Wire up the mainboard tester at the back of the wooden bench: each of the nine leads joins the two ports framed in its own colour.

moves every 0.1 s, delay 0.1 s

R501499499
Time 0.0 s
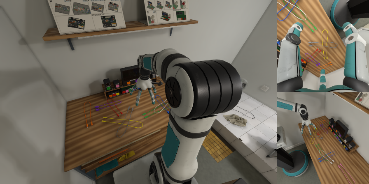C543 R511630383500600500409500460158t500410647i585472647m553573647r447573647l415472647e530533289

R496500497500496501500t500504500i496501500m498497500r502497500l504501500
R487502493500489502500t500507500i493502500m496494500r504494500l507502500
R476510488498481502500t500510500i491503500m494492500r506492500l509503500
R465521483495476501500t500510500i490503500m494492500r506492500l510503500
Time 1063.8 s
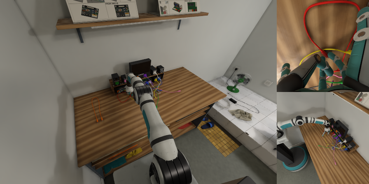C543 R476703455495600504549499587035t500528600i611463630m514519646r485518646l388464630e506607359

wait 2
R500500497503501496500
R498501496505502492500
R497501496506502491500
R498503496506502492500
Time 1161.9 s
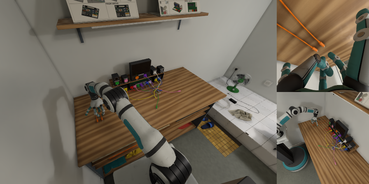C543 R419693388513595472542469415034t500528600i610464631m514519647r486519647l390464630e474594337

hold
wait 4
R500507501500499500500
R498516502500498500500
R497520502500497500500
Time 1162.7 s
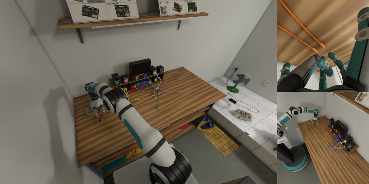C543 R418695389514595472543469415034t500528600i611464629m514519647r486519647l391465631e474595337

R496519502
R498518500501499500500
R501516499
R502511499
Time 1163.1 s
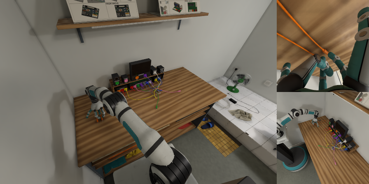C543 R417703389515595473545469416034t500528600i611464629m514519647r486519647l391465631e472603338

R501507500
R501503500
R501502499
hold
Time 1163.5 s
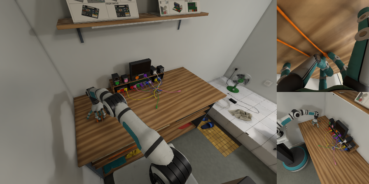C543 R417707389515595473545469416034t500528600i611464629m514519647r486519647l391465631e472606338

hold
hold
R502499500
R503500500
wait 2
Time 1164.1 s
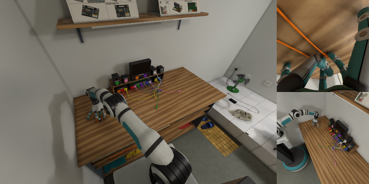C543 R417708390515595473545469416034t500528600i611464629m514519647r486519647l391465631e472606339

Rr500501499
Rr499502499
hold
Rr500501500
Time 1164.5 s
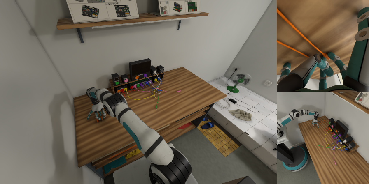C543 R417708390515595473545469416035t500528600i611464629m514519647r486520646l391465631e472606339

Rm500501500r500500501
R501498499
Rr500499500
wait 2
R501498500m497496500r503496500
hold
Rm497496500r503496500
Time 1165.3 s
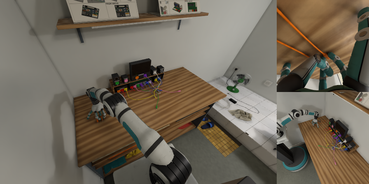C543 R417708390515595473545469416035t500528600i611464629m514520647r486519647l391465631e472606339

Rm497496500r503496500
Rm498496500r503496500
Rm498496500r503496500
Rm498496500r504497500
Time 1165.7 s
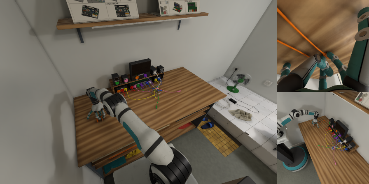C543 R417707390515595473545469416028t500528600i611464629m512515648r488515648l391465631e472606339

Rm497496500r505497500
Rm495495499r506497499
Rm493494497r507496498
hold
hold
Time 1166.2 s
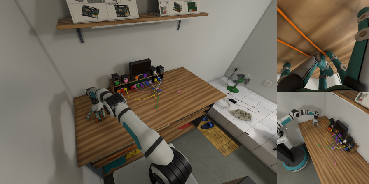C543 R417707390515595473545469416026t500528600i611464629m512514649r489514649l391465631e472606339

hold
R501500500
R501499499
R502498499
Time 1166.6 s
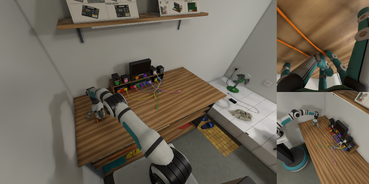C543 R417707390515595473545469416025t500528600i611464629m511512649r489513649l391465631e472606339

hold
R501497500
hold
R501496499
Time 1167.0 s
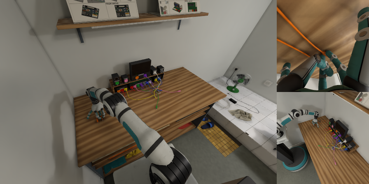C543 R417706390515595473545469416023t500528600i611464629m511511648r489512649l391465631e472605339

R502496499
R501496499
R501497499
hold
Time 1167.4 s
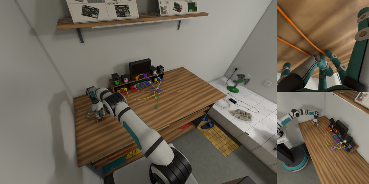C543 R417706389515595473545469416023t500528600i611464629m511511648r489512649l391465631e472604338

hold
hold
R501497500
R501496500
R502495500
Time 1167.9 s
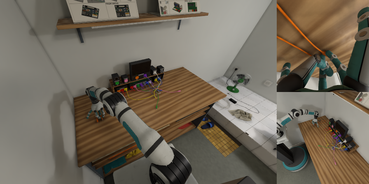C543 R417705389515595473545469416023t500528600i611464629m511511648r489512649l391465631e472604338

R502494499
R502492499
R501491499
R501491499
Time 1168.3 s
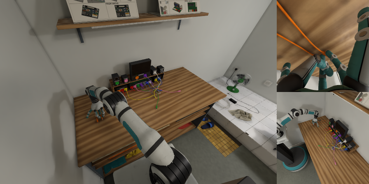C543 R417703390515595473545469416023t500528600i611464629m511511648r489512649l391465631e472602338

R501491499
hold
hold
hold
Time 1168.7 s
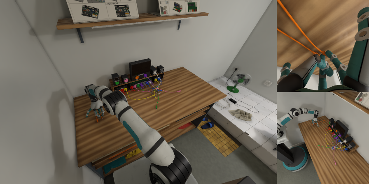C543 R417700389515595473545470416023t500528600i611464629m511511648r489512649l391465631e473601338

hold
Ri498500501m501506500r498505500l506502505
Ri491503507l508502506
Ri490503507l510503507
Ri490503507m501504500r499503500l510503507
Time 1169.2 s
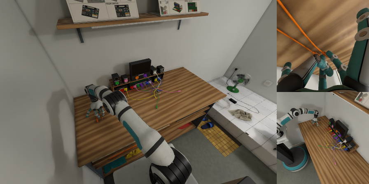C543 R417700389515595473545469416027t500528600i609464631m512514648r488515649l394466634e472601338

Ri490503506m496496498r504496498l510504506
Ri490504506l510504506
Ri490504506l511504506
Ri489504505l511503505
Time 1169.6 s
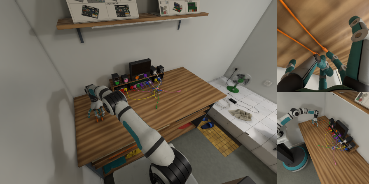C543 R417700389515595473545469416027t500528600i598468639m511515648r489515648l405469641e472601338

Ri489503505l511503505
Ri489503504l511503504
Ri489503504l511504504
Ri489504503l511504503
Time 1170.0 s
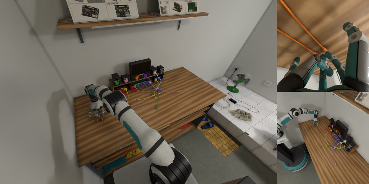C543 R417700389515595473545469416022t500528600i584473646m508512646r491512647l418473647e472601338

Ri497501500m503504500r497504500l498500498
Ri489504502l511504502
Ri489504502m503504500l512504502
Ri489504502m503504500r497504500l512503502
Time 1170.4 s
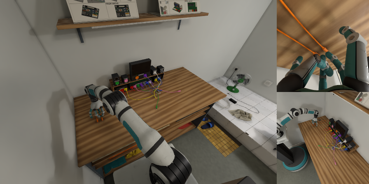C543 R417700389515595473545469416025t500528600i575476648m510514646r490514646l425476649e472601338

Ri489504501m503505500r497504500l512503501
Ri489503501m503504501r497504500l512504501
Ri490503501l511504500
Ri492502501l511504500
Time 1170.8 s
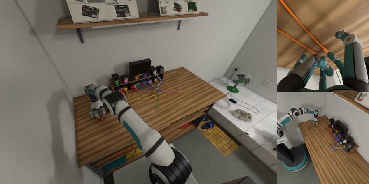C543 R417700389515595473545469416032t500528600i562480650m513518646r487518646l439480651e472601338

Ri492503501l510503500
Ri492503501l509503500
Ri492503501l508503500
Ri492503500l508503500
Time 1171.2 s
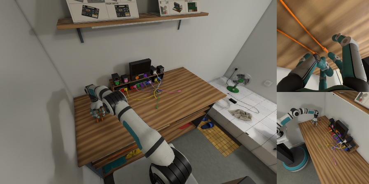C543 R417700389515595473545469416035t500528600i551484651m514519647r486520647l454485651e472601338

Ri491503500l508503500
Ri499500499l502500499
Rt500500501i492502500l508502499
Ri492502499l508502499
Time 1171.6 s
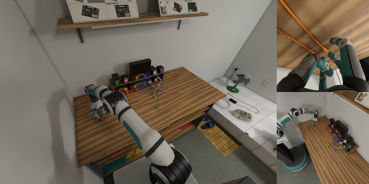C543 R417700389515595473545469416035t500528600i543486651m514519647r486520647l461488651e472601338

hold
Ri492503499l507503499
Ri493503499l507503499
Ri493502499l507503498
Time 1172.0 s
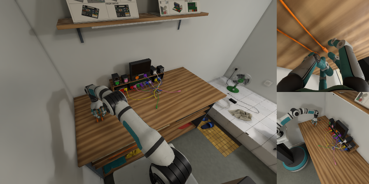C543 R417700389515595473545469416035t500528601i535489650m514519647r486520647l469490650e472601338

Ri493502499l508502499
Ri493502499l508502498
Ri493502499l507502499
Rt500500499i493502498l506502498
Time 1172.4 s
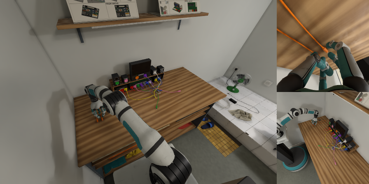C543 R417700389515595473545469416035t500528601i526491649m514519647r486520647l478493649e472601338

Ri492503498
Ri493502498l503501499
hold
hold
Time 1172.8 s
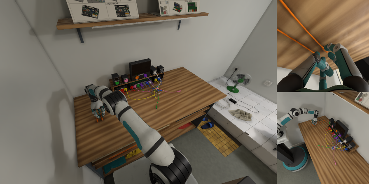C543 R417700389515595473545469416035t500528600i518494647m514519647r486520647l484495647e472601338

hold
hold
hold
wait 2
Rt500500499
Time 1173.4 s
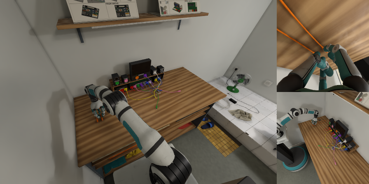C543 R417700389515595473545469416035t500528600i516495647m514519647r486520647l485495647e472601338

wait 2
R502500499505501503500
R503502498510501506500t500500501
R503502497512501507500
R503504496512500507500
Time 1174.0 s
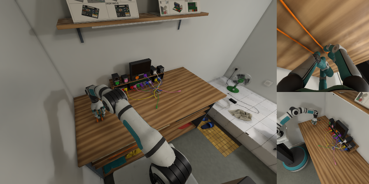C543 R417701389511597480545477414035t500528599i516495647m514519647r486520647l485495647e474594336

R502505497511500506500
R502505498509500505500
R502505498506500503500
R502505499503500502500t500500499
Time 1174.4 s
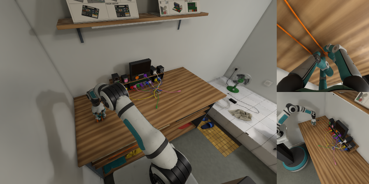C543 R417703389503600494546493411035t500528600i516495647m514519647r486520647l485495647e476583332

R502504499
R502502499
R501500500
R501500500t500500501
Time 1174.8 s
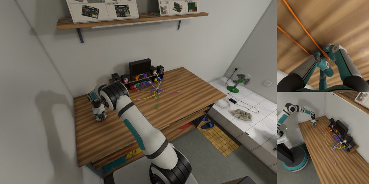C543 R418706389500600498546498411035t500528599i516495647m514519647r486520647l485495647e476582331

hold
hold
hold
R501499500
hold
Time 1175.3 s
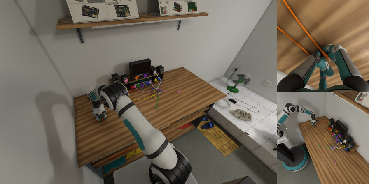C543 R418706389500600498546498411035t500528600i516495647m514519647r486520647l485495647e476583332

R501500500t500500499
hold
Rt500500499
hold
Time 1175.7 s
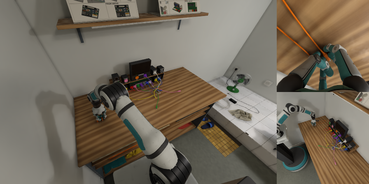C543 R417706389500600498546498411035t500528599i516495647m514519647r486520647l485495647e476583332

Rt500500501
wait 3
Rm497496500r503496500
hold
Rt500500499m497496500r503496500
Rm497495499r503496500
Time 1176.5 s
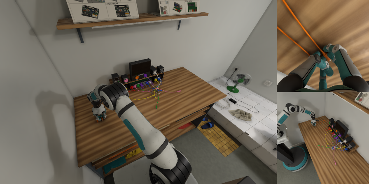C543 R417706389500600498546498411033t500528600i516495647m513518647r487519647l485495647e476583332

Rm497496500r503496500
Rm496496500r504497500
Rm495497499r505497500
Rt500500501m493496497r506497499
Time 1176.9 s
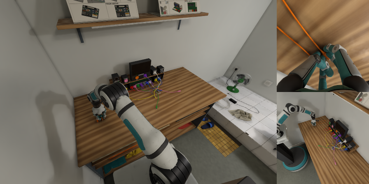C543 R417706389500600498546498411027t500528599i516495647m512514648r488515648l485495647e476583332

Rm492497496r508496497
Rm492500497r509497496
R501500500501500500500
hold
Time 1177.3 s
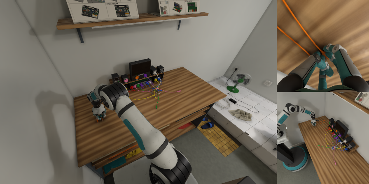C543 R417706389500600498546498411025t500528600i516495647m511512647r488513648l485495647e476583332

Rt500500499m498501499r502501498
Rm497502499r503502499
R501499500498500499500m496503499r504503499
R501498499496500498500m494503498r507502498
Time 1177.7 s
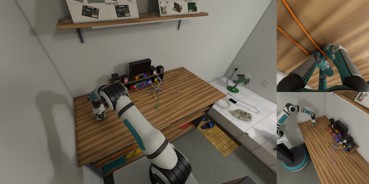C543 R417706389500600498546498411026t500528599i516495647m511513647r488514647l485495647e475583332

R501498500495500498500m493502498r508500497
R501497500495500498500t500500501m492499497r510497496
R501497501494500497500
R500496501494500497500
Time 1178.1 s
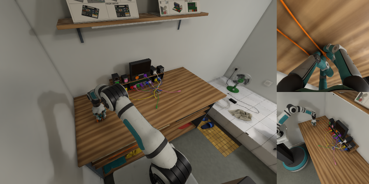C543 R417706389504600492546491412028t500528599i516495647m511515647r489516647l485495647e475587333

R501498500496500498500
hold
hold
hold
